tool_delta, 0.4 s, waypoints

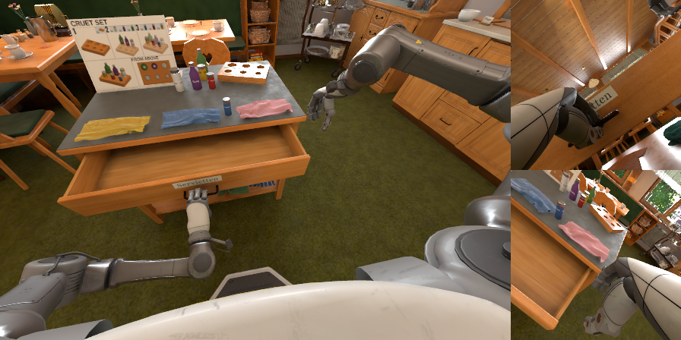R 219 366 502, 3 99 -10, -29 11 95, 55, tips 13 15 134, 25 87 135, 7 87 135, -11 87 132. L -191 563 317, -19 50 84, 11 86 -49, 0, tips 18 -48 132, 24 -61 135, 6 -59 135, -12 -64 131. Base. Camera 1254, 0 79 62, 100 0 0

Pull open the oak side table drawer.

R500499500500500500501t500500501i500501500m500500500r501500500 L500502493501500500500t495481491i498517493m500507497r500505498 B500500500
